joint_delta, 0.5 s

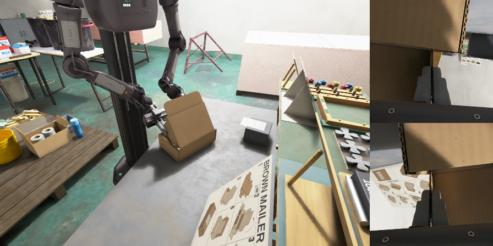R joints -3 14 -68 70 66 -8 36, 422 -96 107, 95 -10 -30, 12 99 3, 2. L joints -5 20 -63 75 56 -3 36, 433 110 107, 95 -2 -30, 0 100 -5, 2. Torso joints 939. Base. Camera 951 -504 605, -59 58 -56, 70 71 0

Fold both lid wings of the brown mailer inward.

R502435506359542603569498 L503447503387543604543498 B500500500
